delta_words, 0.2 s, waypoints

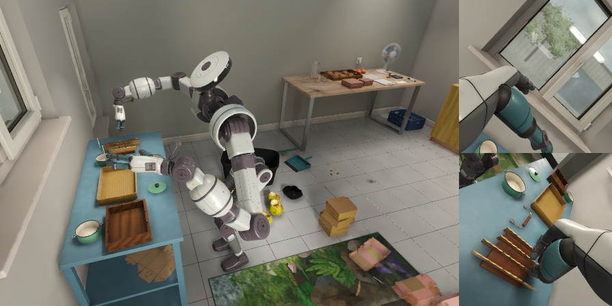R -803 910 1817, -32 95 7, 32 18 -93, 12, tips 21 42 153, 30 74 155, 6 75 154. L -420 603 960, -77 10 63, 64 24 73, 119, tips 21 14 152, 30 -130 154, 6 -130 154. Base. Camera 1078, 0 52 85, 100 -1 0

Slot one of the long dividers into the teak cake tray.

R left 6 down 23 away 9 tipnear 1 tipright 5 open 1t500500500i500500500m500500500 L right 0 B500500500
